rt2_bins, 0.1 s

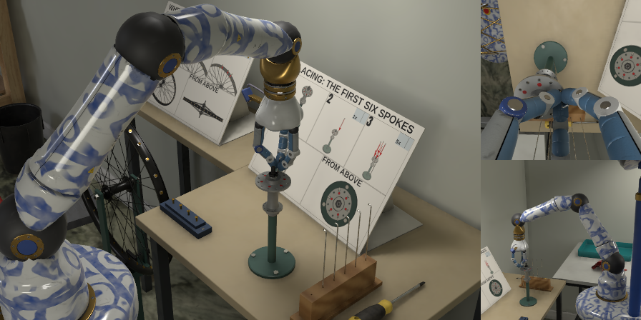R 559 -32 1056, 1 0 -100, 87 -49 1, 0, tips 0 -7 146, 8 4 147, -7 4 147. Base. Camera -248 -855 1778, 55 64 -53, 75 -66 -1

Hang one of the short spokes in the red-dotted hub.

0 128 128 128 128 128 128 255 128 128 128 128 128 128 128 128 128 128 128 128
